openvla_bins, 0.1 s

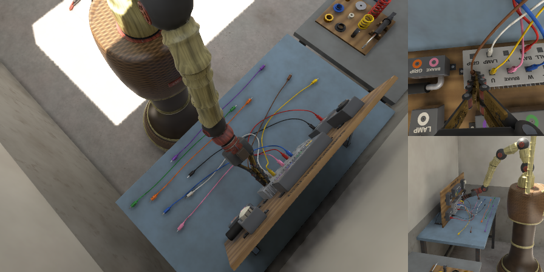R 215 159 884, 66 70 27, 70 -70 12, 0. Base. Camera 1046, -4 -27 -96

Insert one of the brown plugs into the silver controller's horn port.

125 126 128 127 127 128 46 128 128 128
